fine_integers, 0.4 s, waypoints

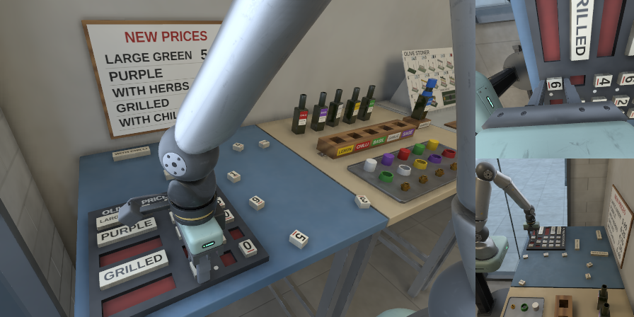R 338 178 29, 0 0 -100, 100 -2 0, 37. Base. Camera 53 264 413, 76 -42 -50, -47 -88 2
33766,17801,2887,-22389,-22003,2,3654,0,0,0

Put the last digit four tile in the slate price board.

33767,17796,3485,-22389,-22002,6,4392,-3,-59,0
